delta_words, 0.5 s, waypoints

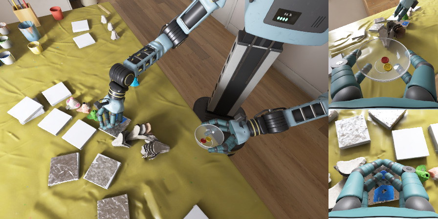R -211 623 317, -35 81 -48, -81 0 59, 0, tips 19 -7 130, 19 6 130, -19 11 132, -19 -9 132. L 185 575 241, -91 39 -12, -5 19 98, 93, tips 18 55 132, 19 -54 132, -19 -35 132, -19 34 132. Camera 1426, 3 84 53, 100 -3 0

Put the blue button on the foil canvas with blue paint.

R right 3 down 10t500502500i500496499m500494498r500506498 L right 0 close 15t500490502i501515501m501515497r501485497
